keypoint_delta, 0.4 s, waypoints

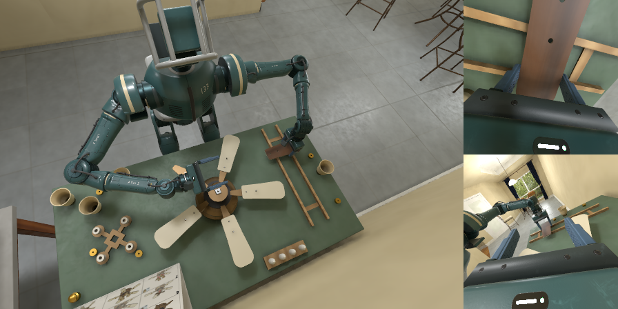R 39 774 297, 92 0 38, 37 26 -89, 90. L 405 985 521, 0 100 0, -38 0 93, 76. Base. Camera 1024, 10 90 43, 99 -11 0

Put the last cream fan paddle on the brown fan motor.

R500500500 L455450453392463466392483489 B500500500
